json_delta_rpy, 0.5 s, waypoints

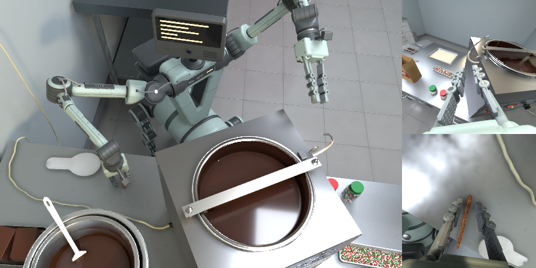R 276 -503 937, 0 0 -100, -28 -96 0, 32. L 621 22 1405, 80 -47 -38, -33 -87 37, 19. Camera 891 -621 2200, -40 33 -85, 62 79 1

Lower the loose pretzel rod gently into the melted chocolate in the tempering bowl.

{"right": {"position": {"x": -0.1, "y": 0.0, "z": -0.2}, "rotation": {"roll": -0.2, "pitch": -0.3, "yaw": 0.0}, "grip": 0.08}, "left": {"position": {"x": -0.1, "y": 0.0, "z": 0.1}}}
